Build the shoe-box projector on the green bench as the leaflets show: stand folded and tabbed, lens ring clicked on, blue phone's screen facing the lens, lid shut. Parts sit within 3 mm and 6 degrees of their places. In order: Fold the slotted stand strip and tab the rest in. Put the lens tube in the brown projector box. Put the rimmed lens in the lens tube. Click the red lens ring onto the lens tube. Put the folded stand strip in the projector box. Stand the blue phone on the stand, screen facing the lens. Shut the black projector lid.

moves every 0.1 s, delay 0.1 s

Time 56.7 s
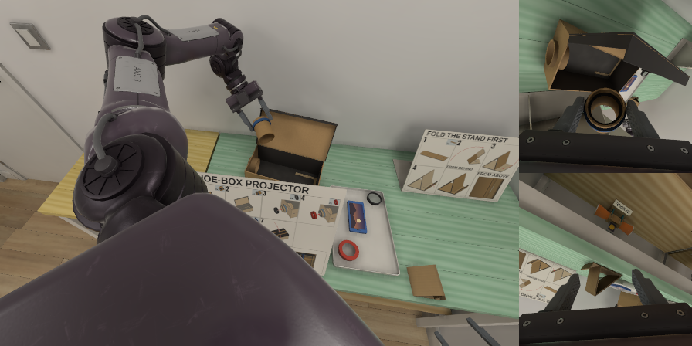C554 R623676249494554584414540468076e579596148 L497627389552575460585453524062e442547346 E554554

L454540508486474510500
L458542505486475510500
L464540502487478508500e498516498
L471537499489481507500
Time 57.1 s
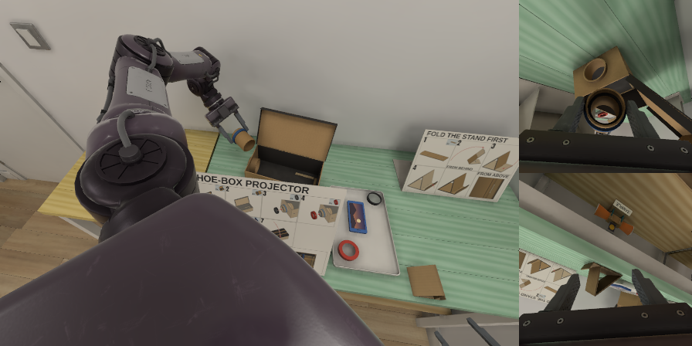C554 R623676249494554584414540468076e579596148 L479643392555575464576473560062e442554346 E554554

L475536498489482507500
L479537497489481506500
L480538495489481506500e499529493
L487532494488481506500e500526493
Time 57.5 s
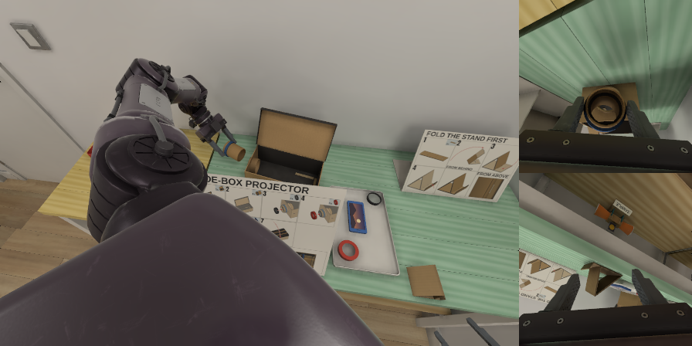C554 R623676249494554584414540468076e579596148 L468661392558575466556494582062e441564344 E554554

L498524492488482505500e503521495
L508515492492487504500e503512497
L517508492
L516503493
